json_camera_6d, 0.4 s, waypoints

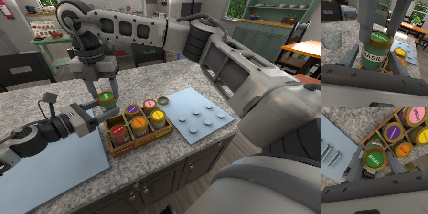R -183 -40 410, 0 75 67, 100 -2 2, 59. L -189 -2 434, 63 -40 66, 77 42 -48, 74. Base. Head -35 42. Camera 425, 0 -75 -66
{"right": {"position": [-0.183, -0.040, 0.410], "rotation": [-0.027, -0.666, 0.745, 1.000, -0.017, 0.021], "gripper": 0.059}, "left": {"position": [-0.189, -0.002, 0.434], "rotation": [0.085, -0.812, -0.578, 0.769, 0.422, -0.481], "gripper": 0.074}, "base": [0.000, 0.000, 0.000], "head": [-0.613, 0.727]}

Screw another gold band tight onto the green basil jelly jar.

{"right": {"position": [-0.183, -0.041, 0.408], "rotation": [-0.170, -0.657, 0.735, 0.985, -0.112, 0.128], "gripper": 0.046}, "left": {"position": [-0.181, -0.009, 0.441], "rotation": [0.085, -0.812, -0.577, 0.771, 0.421, -0.478], "gripper": 0.074}, "base": [0.000, 0.000, 0.000], "head": [-0.612, 0.727]}
